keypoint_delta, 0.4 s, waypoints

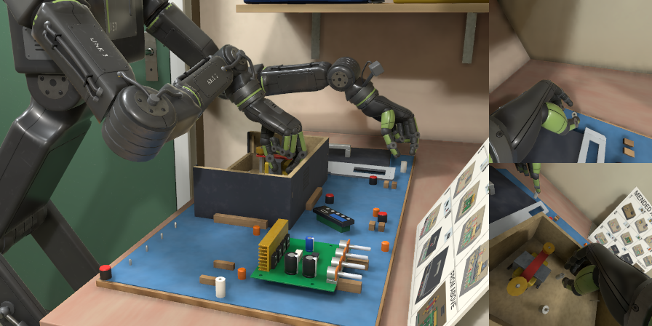R 72 314 1022, 1 100 0, 96 -1 -28, 16, tips 15 31 124, 24 62 125, 6 63 126, -10 41 63, -21 39 58. L 358 329 1174, 16 89 -43, -94 0 -34, 13, tips 15 -27 124, 15 -67 125, 7 -43 74, -10 -40 66, -21 -39 60. Base. Camera 390, 0 29 96, 100 1 0

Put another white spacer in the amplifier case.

R491441451490499490497500484t500500500i500500500m500500500r500500502l500500500 L500500500500500500500500500t500499500i500501500m500500500r500500500l500500500 B500500500
